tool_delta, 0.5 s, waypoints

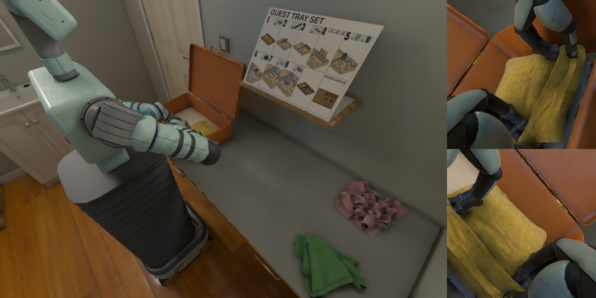R -199 773 802, 2 100 3, 70 -3 71, 7, tips 13 30 104, 17 49 104, 3 50 105. L -280 774 893, 3 100 3, -97 4 -25, 10, tips 10 -27 105, 18 -49 105, 3 -50 105. Base. Camera 836, -5 72 69, 100 7 0

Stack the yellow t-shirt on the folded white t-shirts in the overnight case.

R498501504499499500515t500493500i500512501m500505501 L499501503499500500509t501504499i499494499m501492500 B500500500
